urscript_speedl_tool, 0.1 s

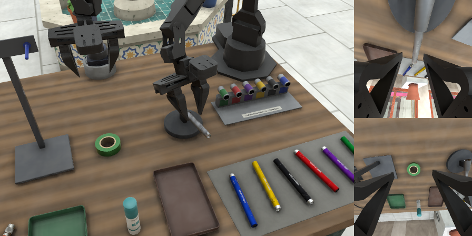R -188 422 622, -1 100 -2, 96 1 29, 66. L 39 528 595, 25 90 -36, 83 0 56, 36. Camera 1416, 0 67 74, 100 0 0

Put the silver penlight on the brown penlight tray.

speedl(in_tool([0.000, 0.000, 0.000, 0.00, 0.00, 0.00]), a=5) # right
rq_move(0) # right
speedl(in_tool([-0.014, 0.008, 0.028, 0.00, 0.00, 0.00]), a=5) # left
rq_move(116) # left
